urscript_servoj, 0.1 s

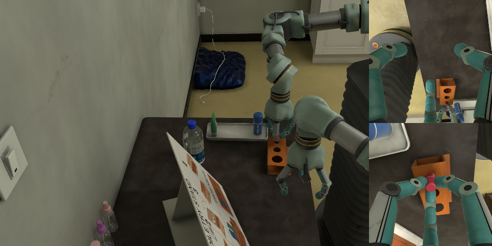R joints 82 20 -93 104 -132 105 105, 452 -41 73, 0 0 -100, -59 81 0, 11, tips 0 -15 146, 13 7 146, -9 5 146. L joints 85 51 -82 110 -131 116 32, 468 262 149, 0 0 -100, 98 21 0, 80, tips 0 49 147, 41 -24 146, -41 -24 147. Torso joints 266. Base. Camera 776 1026 978, -2 -80 -60, -99 8 -8
servoj([1.4364, 0.3510, -1.6148, 1.8152, -2.3001, 1.8368, 1.8371]) # right
rq_move(235) # right
set_thumb([0.000, -0.015, 0.146]) # right
set_index([0.013, 0.007, 0.146]) # right
set_middle([-0.009, 0.005, 0.146]) # right
servoj([1.4888, 0.8897, -1.4316, 1.9148, -2.2781, 2.0327, 0.5556]) # left
rq_move(111) # left
set_thumb([0.000, 0.049, 0.147]) # left
set_index([0.041, -0.024, 0.146]) # left
set_middle([-0.041, -0.024, 0.147]) # left
set_torso([0.266])
set_base([0.000, 0.000, 0.0000])

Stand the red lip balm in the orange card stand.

servoj([1.4259, 0.3503, -1.6192, 1.8136, -2.3089, 1.8283, 1.8419]) # right
rq_move(255) # right
set_thumb([0.001, -0.005, 0.142]) # right
set_index([0.003, -0.003, 0.140]) # right
set_middle([-0.005, 0.002, 0.144]) # right
set_thumb([0.000, 0.048, 0.147]) # left
set_index([0.042, -0.025, 0.146]) # left
set_middle([-0.042, -0.024, 0.147]) # left
set_base([0.000, 0.000, 0.0003])
